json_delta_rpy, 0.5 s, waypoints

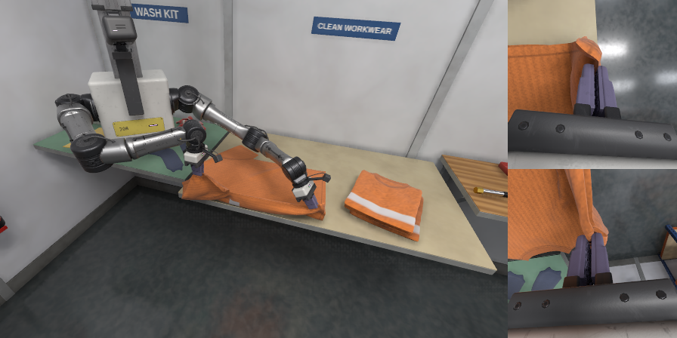R 418 186 981, 0 0 -100, 76 -65 0, 4. L 665 586 888, 47 37 -80, 61 -79 0, 2. Base. Camera 1231 49 1555, -75 35 -57, 39 92 5

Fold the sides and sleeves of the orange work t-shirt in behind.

{"right": {"position": {"x": 29.5, "y": -24.5, "z": -0.3}, "rotation": {"roll": -0.4, "pitch": -0.3, "yaw": -0.4}, "grip": 0.06}, "left": {"position": {"x": 29.2, "y": -25.1, "z": 0.0}, "rotation": {"roll": -0.6, "pitch": 0.5, "yaw": 0.0}, "grip": 0.00}, "base": {"forward": -28.6, "left": 23.9, "turn_left": 0.1}}
